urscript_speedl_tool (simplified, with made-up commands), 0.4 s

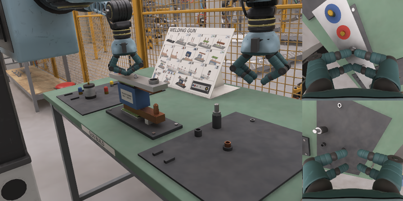R 253 216 663, 0 100 0, 81 0 -59, 18, tips 19 -17 109, 19 17 109, -19 17 109, -19 -17 109. L -104 232 930, 0 100 1, 99 0 14, 4, tips 19 10 108, 19 -10 108, -19 -6 107, -19 6 108. Base. Camera 381, -3 33 94, 100 9 0

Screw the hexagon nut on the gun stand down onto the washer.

right: speedl(in_tool([0.000, 0.000, 0.000, 0.00, 0.00, 0.00]), a=5)
right: rq_move(214)
right: set_thumb([0.000, 0.000, 0.000])
right: set_index([0.000, 0.000, 0.000])
right: set_middle([0.000, 0.000, 0.000])
right: set_ring([0.000, 0.000, 0.000])
left: speedl(in_tool([0.018, -0.036, 0.001, 0.00, 0.00, 2.23]), a=5)
left: rq_move(255)
left: set_thumb([0.000, -0.005, -0.003])
left: set_index([0.000, 0.008, -0.005])
left: set_middle([0.000, 0.006, -0.004])
left: set_ring([0.000, -0.006, -0.006])
set_base([0.000, 0.000, 0.000])
